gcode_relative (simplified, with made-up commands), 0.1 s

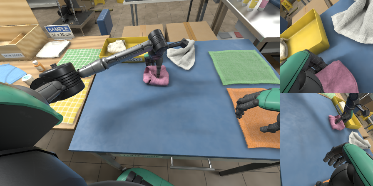R 427 -149 907, 0 0 -100, 34 94 -1, 47, tips 15 16 125, 21 78 125, 4 78 126, -12 78 122, -28 80 109. L 599 223 820, -10 -7 -99, -82 -56 12, 41, tips 14 -5 124, 21 -61 126, 4 -60 125, -12 -60 122, -28 -90 109. Base. Head 29 45. Camera 148 39 1270, 51 34 -79, 47 -88 -7

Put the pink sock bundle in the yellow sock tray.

T1 G91 G1 X0.0 Y0.0 Z0.0 A0.0 B0.0 C0.0 S47.6
T2 G91 G1 X0.0 Y0.0 Z0.0 A0.0 B0.0 C0.0 S23.0
T2 M100 (index) 0.0 1.5 0.1
T2 M100 (middle) 0.0 1.6 0.0
T2 M100 (ring) 0.0 1.5 0.0
